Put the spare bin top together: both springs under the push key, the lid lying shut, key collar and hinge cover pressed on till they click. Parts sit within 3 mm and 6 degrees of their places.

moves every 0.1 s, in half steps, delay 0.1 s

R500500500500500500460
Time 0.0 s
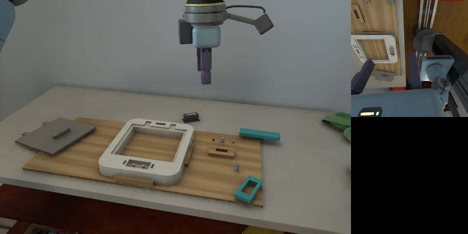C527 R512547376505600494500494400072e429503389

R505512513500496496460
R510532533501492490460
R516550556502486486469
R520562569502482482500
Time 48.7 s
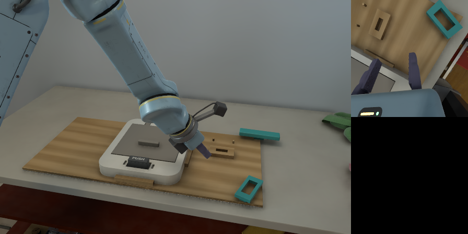C527 R522606405554580526545499411057e457499362

R544500471502476500500
R546498469500476500500
R548500467500474500500
R552498466500474500500
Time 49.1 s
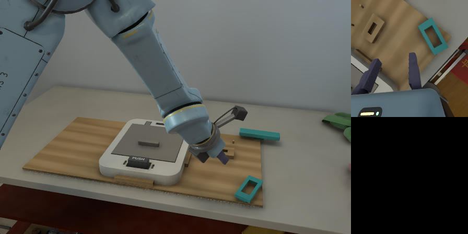C527 R531606398548580536561499420057e468502346

R557498462500472500500
R563500457500468500500
R557502458500470500500
R542506471500478500500e531530455
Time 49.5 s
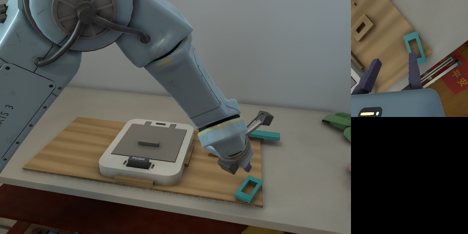C527 R543606389539580545577499436057e478510328

R522506486500488500500e516518482
R509502495e507508493
Re502502498
hold
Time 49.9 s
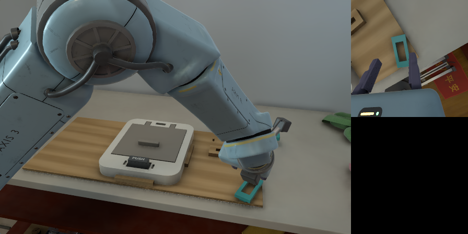C527 R548606386535580548582499442057e480512326

R500502502502500500494
R501516506
R501536512e521520512
R502550518500498500500e528528517
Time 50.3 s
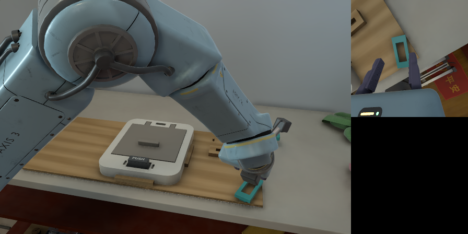C527 R548608387535580549582500442051e481513325

R504552519e531532514
R505542513e527530509
R503536512e521524508
R501522508
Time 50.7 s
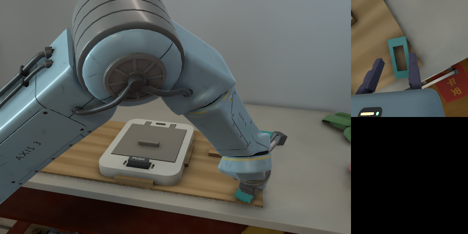C527 R548619391535580549582500443051e488521329

hold
hold
R500500500500500502460
R500500500500500502460
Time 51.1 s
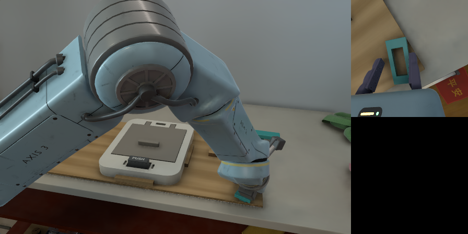C527 R549621392534580549582500443051e489521329

R500500500500500500460
R500500500500500500460
R500500500500500500490
R500500500500500500490
